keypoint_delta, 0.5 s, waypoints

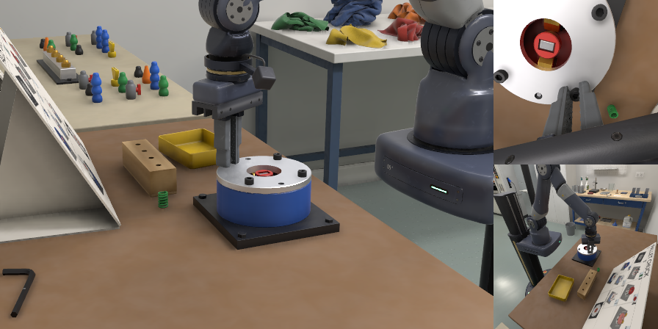R -26 380 1137, -1 100 0, -59 -1 -81, 12. Base. Camera 1329, 0 33 95, 100 0 0

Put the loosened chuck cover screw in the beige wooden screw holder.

R495419508497499486502500514 B500500500
